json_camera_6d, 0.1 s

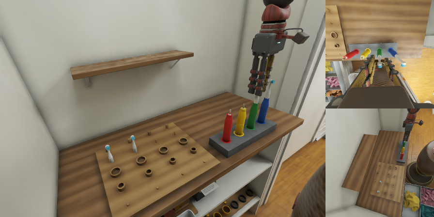R 345 -75 561, 8 88 48, 86 -30 41, 31. Base. Camera 432, -7 -88 -47
{"arm": {"position": [0.345, -0.075, 0.561], "rotation": [-0.501, -0.376, 0.780, 0.861, -0.305, 0.407], "gripper": 0.031}, "base": [0.000, 0.000, 0.000]}

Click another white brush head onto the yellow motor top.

{"arm": {"position": [0.338, -0.109, 0.542], "rotation": [-0.501, -0.371, 0.782, 0.861, -0.305, 0.407], "gripper": 0.031}, "base": [0.000, 0.000, 0.000]}
